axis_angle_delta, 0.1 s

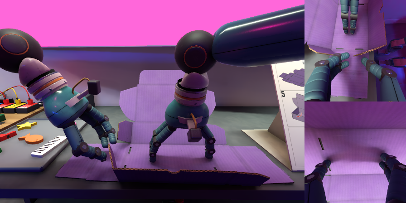R 510 -70 19, 19 2 -98, -2 100 2, 120, tips 0 -69 145, 12 68 146, -12 68 147. L 484 106 54, 6 -53 -84, -99 4 -10, 28, tips 0 23 146, 12 -22 147, -12 -22 146. Base. Head 0 17. Camera 200 0 246, 96 0 -30, 0 -100 0

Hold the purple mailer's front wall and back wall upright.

right position: -0.4 -0.2 -1.3; rotation: -0.40 0.88 -0.26 0.8; gripper: 10.5; thumb: 0.0 0.7 0.2; index: 0.0 -1.2 0.3; middle: 0.0 0.0 0.1
left position: 0.1 0.0 -0.1; rotation: -0.72 -0.61 0.32 0.1; gripper: 2.8; thumb: 0.0 -0.1 0.0; index: 0.0 0.0 0.0; middle: 0.0 0.0 0.0
base: 0.0 0.0 0.0
